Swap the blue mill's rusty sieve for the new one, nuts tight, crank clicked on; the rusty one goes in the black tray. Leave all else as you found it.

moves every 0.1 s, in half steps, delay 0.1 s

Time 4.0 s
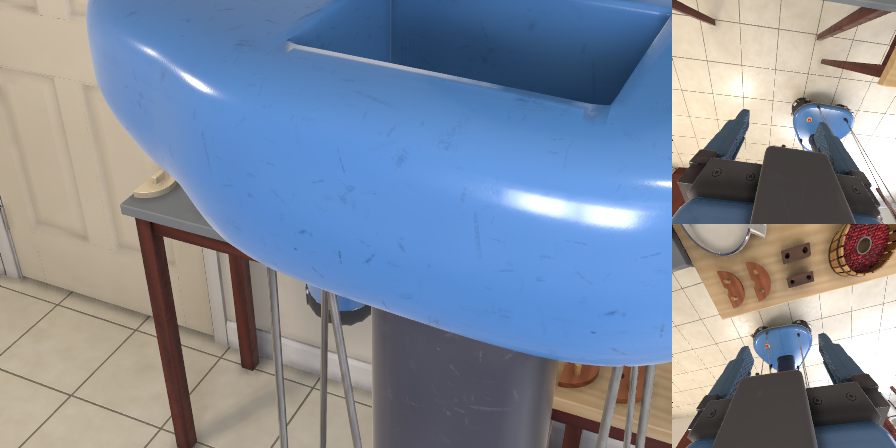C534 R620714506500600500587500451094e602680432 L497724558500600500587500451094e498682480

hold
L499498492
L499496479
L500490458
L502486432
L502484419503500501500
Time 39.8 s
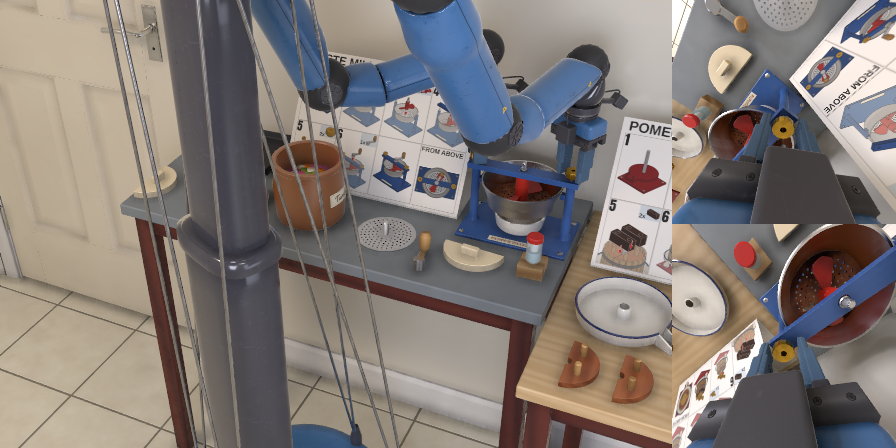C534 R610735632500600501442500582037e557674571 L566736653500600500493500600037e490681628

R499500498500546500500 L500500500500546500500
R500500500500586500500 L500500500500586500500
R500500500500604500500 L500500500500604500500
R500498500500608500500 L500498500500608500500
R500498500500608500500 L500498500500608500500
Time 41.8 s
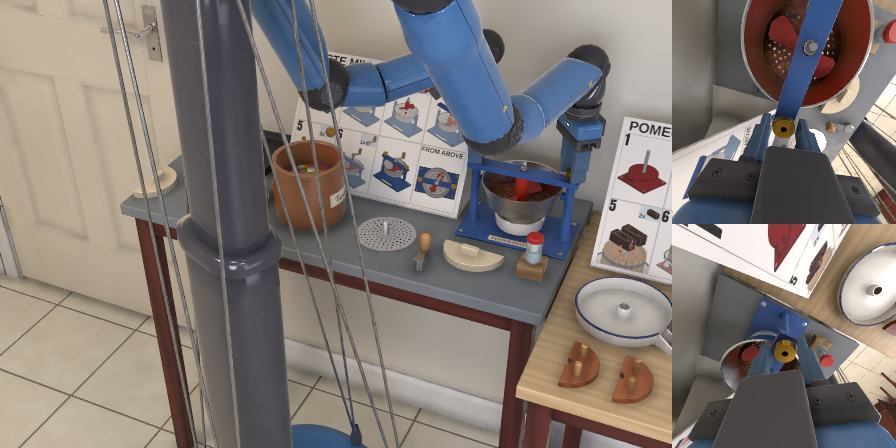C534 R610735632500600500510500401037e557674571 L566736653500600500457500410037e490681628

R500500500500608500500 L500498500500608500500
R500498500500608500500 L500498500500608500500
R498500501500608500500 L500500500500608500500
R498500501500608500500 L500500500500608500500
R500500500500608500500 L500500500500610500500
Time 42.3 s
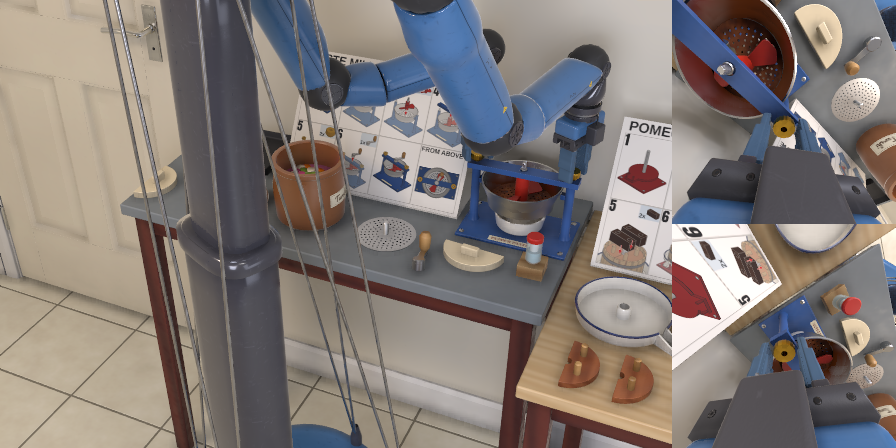C534 R610735632500600500426500432037e557674571 L566736653500600500402500480037e490681628

R500498500500608500500 L500498500500608500500
R500498500500608500500 L499498498500608500500
R500500500500602500500 L499500498499602498500
R500500500500564500500 L498500501499562498500
L498500501500520500500
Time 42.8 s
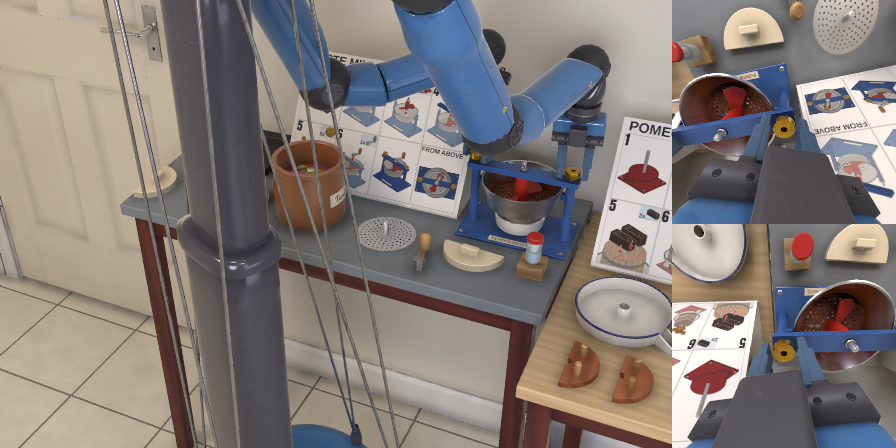C534 R610736632500600501407499537037e557674571 L566736653500600500440500580037e490681628

hold
R499498498500500500463 L500500500500500500463
hold
R500500500
hold
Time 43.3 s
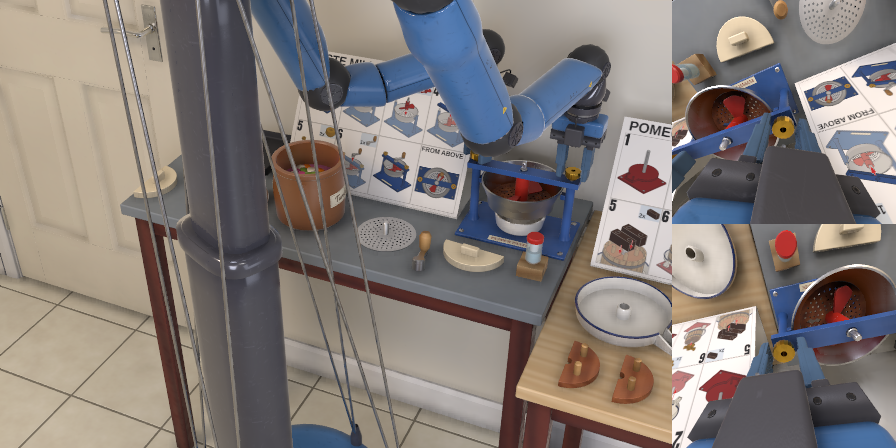C534 R609735632500600501411499546031e557674571 L566736653500600500448500585034e490681628

hold
hold
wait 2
R500500500500454500500 L500498500500454500500
R500500500500408500500 L500498500500408500500
R498500501500392500500 L500498500500392500500
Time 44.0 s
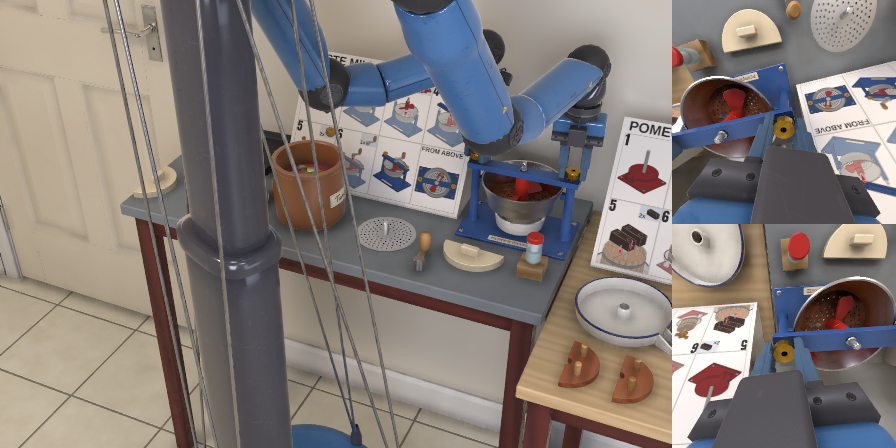C534 R610735632500600500403499523029e557674571 L566736653500600500429500570029e490681628

R498500501500392500500 L500498500500392500500
R498500501500392500500 L500498500500392500500
R498500501500390500500 L500498500500392500500
R498500501500390500500 L500498500500392500500
R498500501500392500500 L500498500500392500500
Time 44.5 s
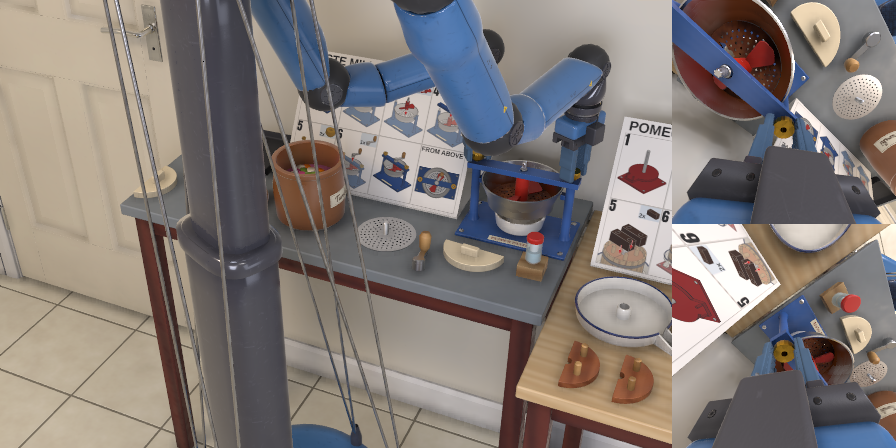C534 R610735632500600500423500436029e557674571 L566736653500600500401500485029e490681628

R498500501500392500500 L500498500500390500500
R498500501500392500500 L500498500500392500500
R498500501500392500500 L500498500500392500500
R498500501501392502500 L500498500500392500500
R498500501501392502500 L500498500500392500500
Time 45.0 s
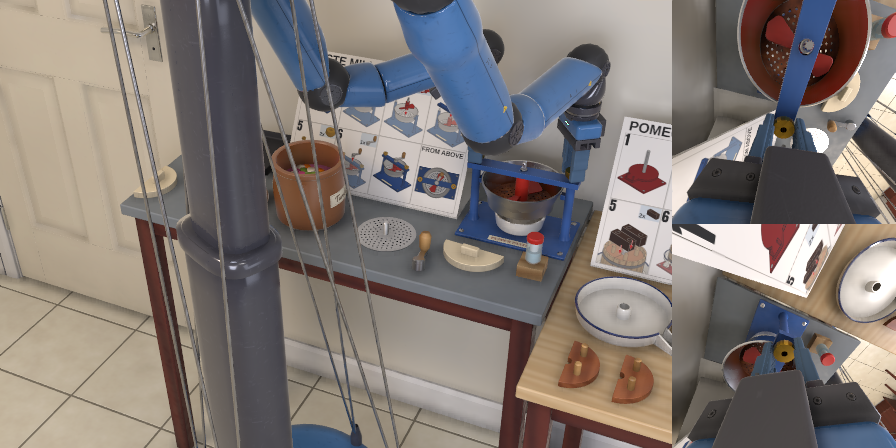C534 R610735632500600500526500403029e557674571 L566736653500600500473500404029e489681628

R498500501500390500500 L500498500500390500500
R498500501500390500500 L500498500500390500500
R498500501501392502500 L500498500500392500500
R498500501501392502500 L500498500500392500500
R498500501500392500500 L500498500500392500500
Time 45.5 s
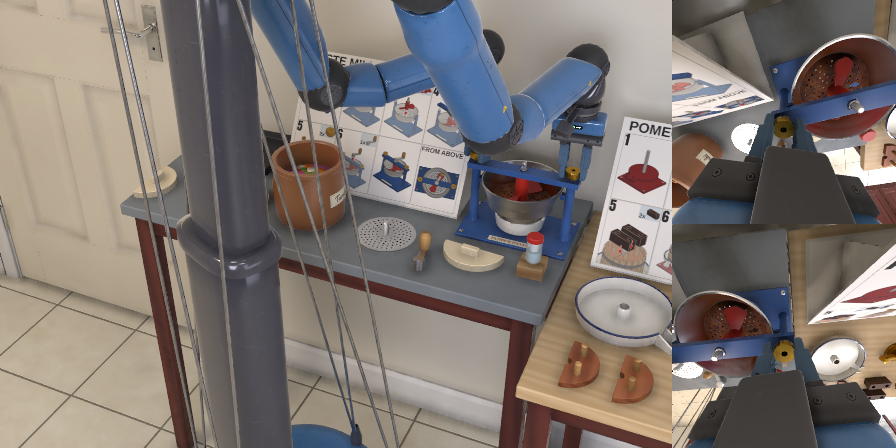C534 R610735632500600500596500474029e557674571 L566736653500600500569500428029e490681628

R498500501501392502500 L500498500500392500500
R500500500501392502500 L500498500500392500500
R500500500500392500500 L500498500500392500500
R500500500500392500500 L500498500500392500500
R500500500500390500500 L501498502500390500500
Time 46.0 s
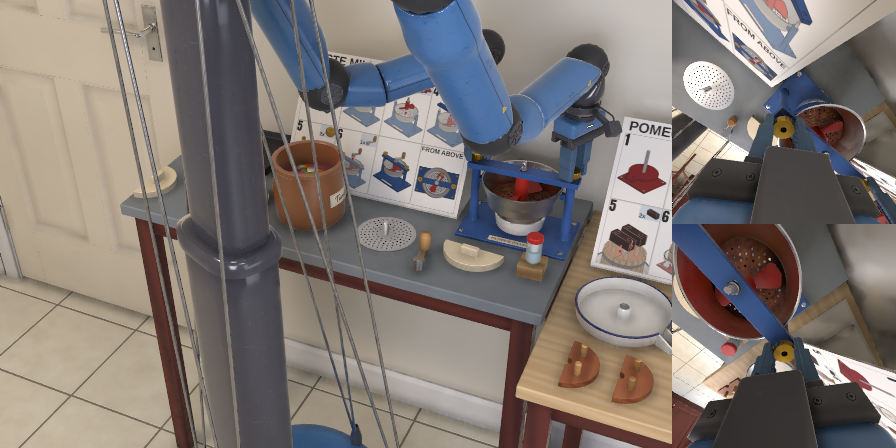C534 R610735632501600500579500561029e557674571 L566736653500600500599500512029e490681628

R500500500500392500500 L500498500500392500500
R500500500500392500500 L500498500500392500500
R500500500500392500500 L500498500500392500500
R500500500500392500500 L500498500500390500500
R500500500500398500510 L500498500500398500510
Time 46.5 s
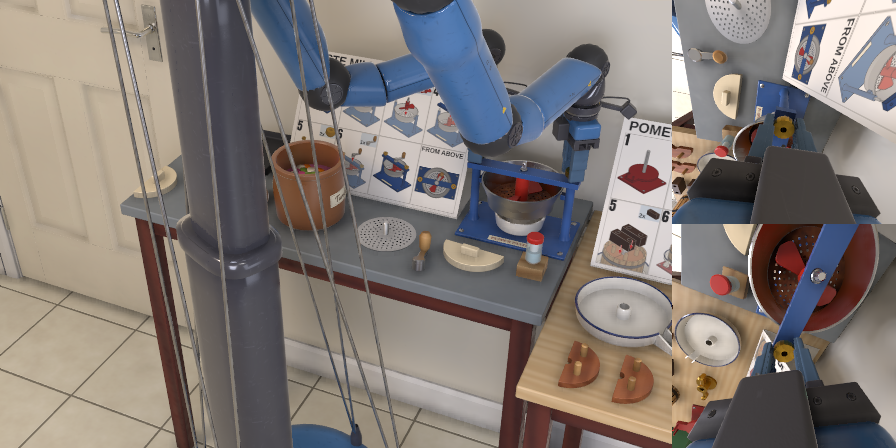C534 R610735632500600500477500597029e557674571 L566735653500600500531500595029e490681628

R500500500498436501508 L500498500500438500508
L500498500500478500500
R500500500500496500500
R500500500500500500500
hold
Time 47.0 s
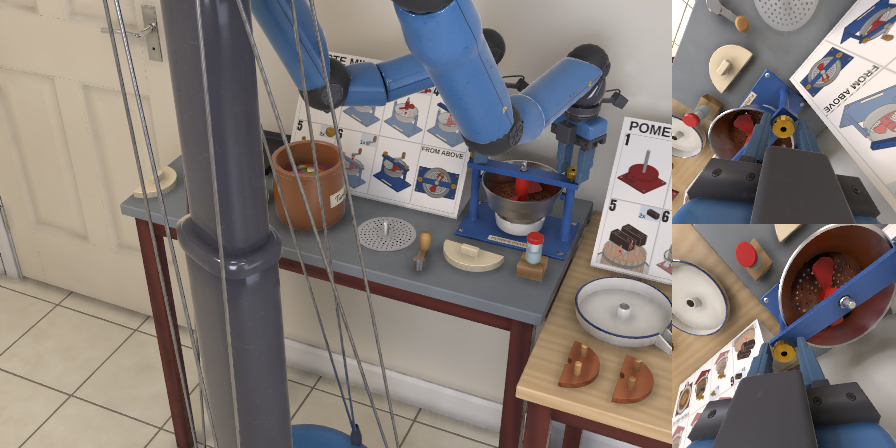C534 R610735632500600500442500581037e557674571 L566735653500600500492500600037e490681628

R498498501500508500500 L498500501500508500500
R498498501500546500500 L498500501500546500500
R500500500500586500500 L500500500500588500500
R500500500500606500500 L500500500500606500500
R500500500500608500500 L500500500500608500500
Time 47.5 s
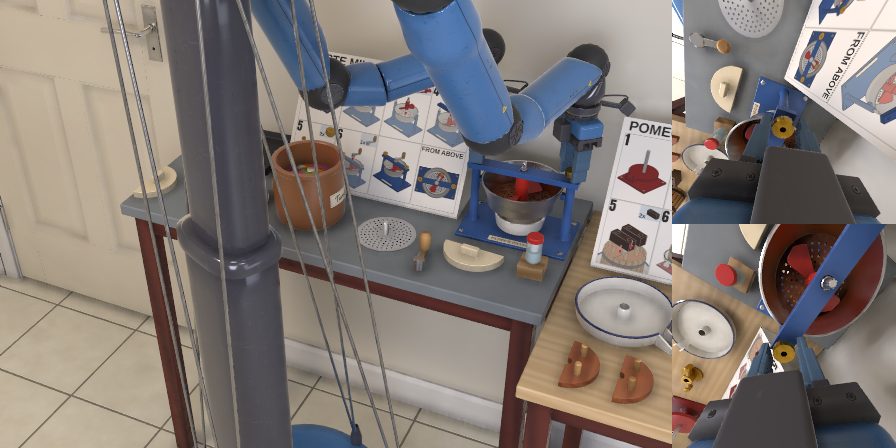C534 R609735632500600500473500596037e557674571 L566735653500600500527500596037e490681628

R499500498500608500500 L499498498500608500500
R499498498500608500500 L499498498500608500500
R500498500500608500500 L498500501500608500500
R500500500500610500500 L498500501500608500500
R500500500498610501500 L500500500500608500500
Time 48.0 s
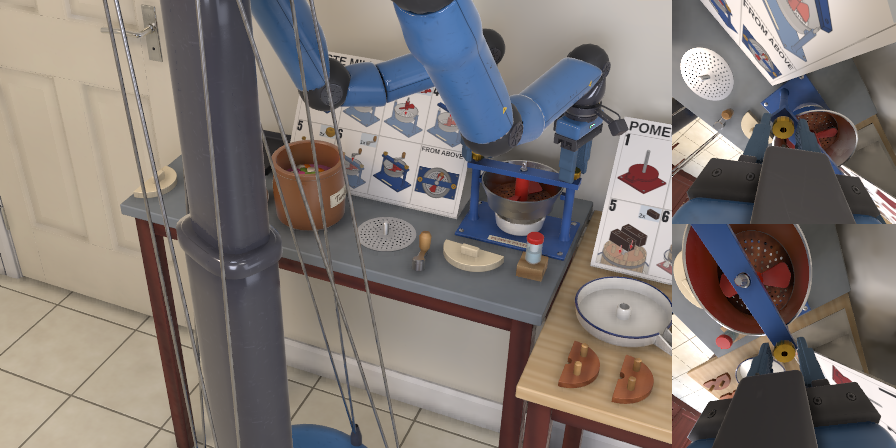C534 R610735632500600501576500565037e557674571 L566735653500600500599500516037e490681628

R500498500498608501500 L500500500500610500500
R500498500499608498500 L500498500500608500500
R498500501499608498500 L500498500498608501500
R498500501500608500500 L499500498498608501500
R500498500500608500500 L500500500500608500500
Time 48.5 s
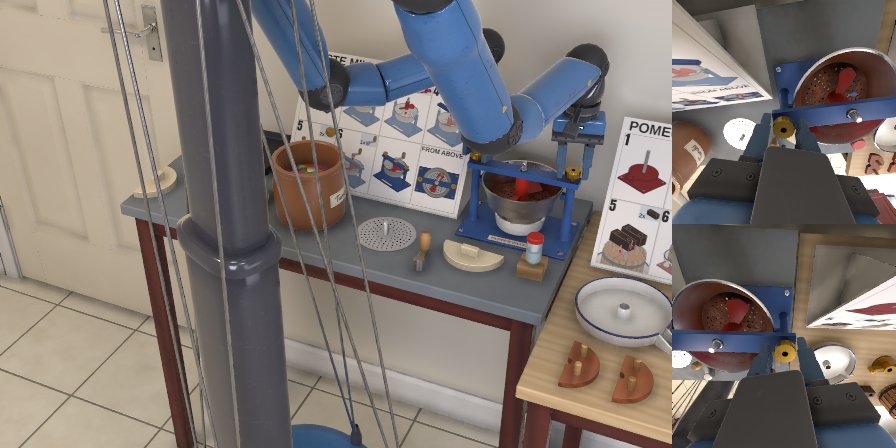C534 R609735632500600500595499468037e557674571 L566735653500600500564500423037e490681628

R499500498500608500500 L500500500500610500500
R499500498500608500500 L500498500500608500500
R500500500500608500500 L500498500500608500500
R500498500500608500500 L499500498500608500500
R500500500500608500500 L499500498500608500500
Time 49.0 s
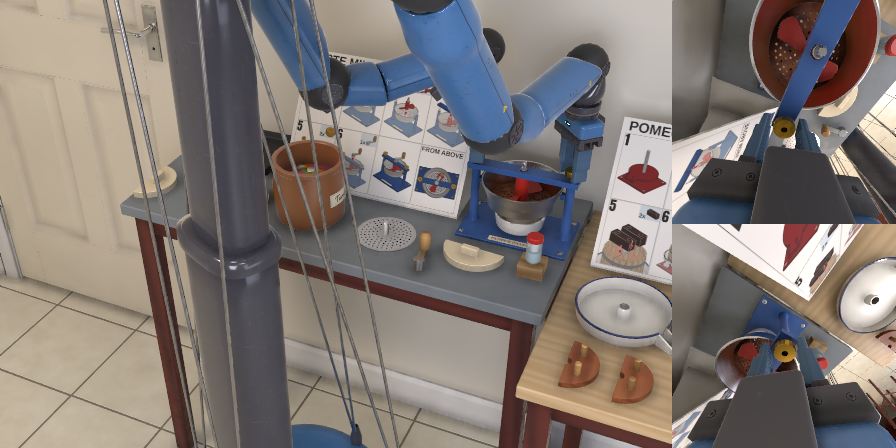C534 R609735632500600500520500402037e557674572 L566735653500600500467500406037e490681628

R500500500500608500500 L498500501500608500500
R500500500500608500500 L498500501500608500500
R499498498499608498500 L500500500500608500500
R499500498499610498500 L500498500500608500500
R498500501500610500500 L500498500499608498500
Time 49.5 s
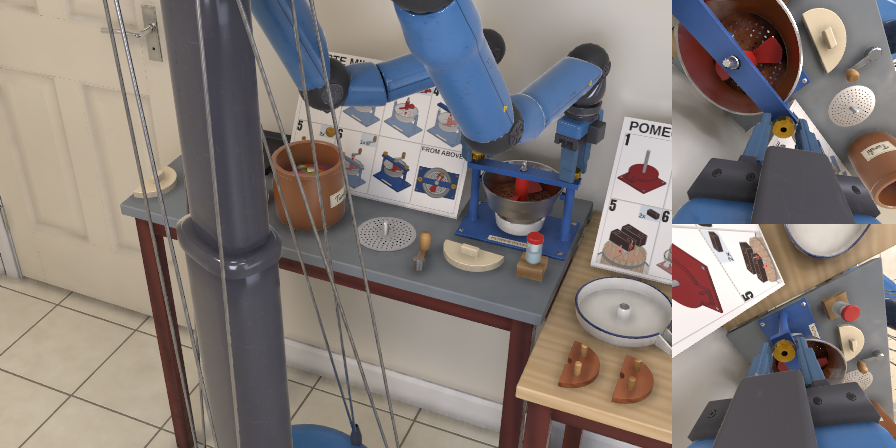C534 R610735632500600500426500432037e557674571 L566735653499600500402499480037e490681628

R500500500500608500500 L500500500499610498500
R500498500500608500500 L500500500500608500500
R500498500500608500500 L500500500500608500500
R500500500499600498500 L500498500500600500500
R500500500499562498500 L499498498500562500500
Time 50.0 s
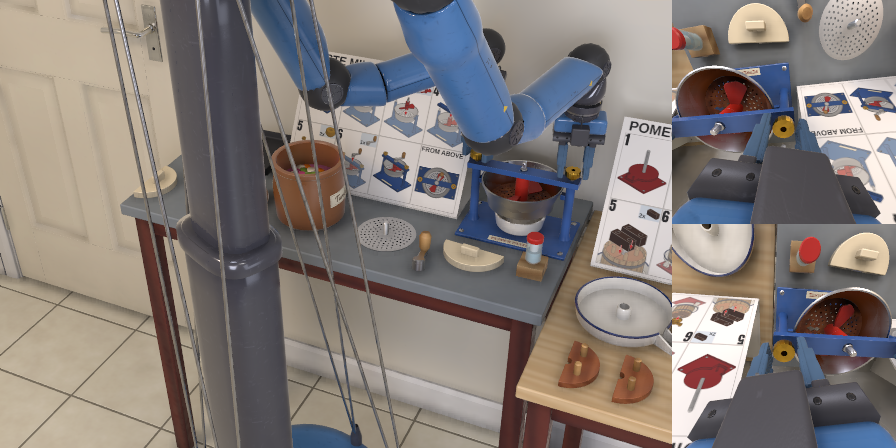C534 R610735632499600500402499519037e557674571 L566735653500600500426500567037e490681628

R498500501500522500500 L499500498500522500500
hold
R500498500500500500463 L500500500500500500463
hold
hold
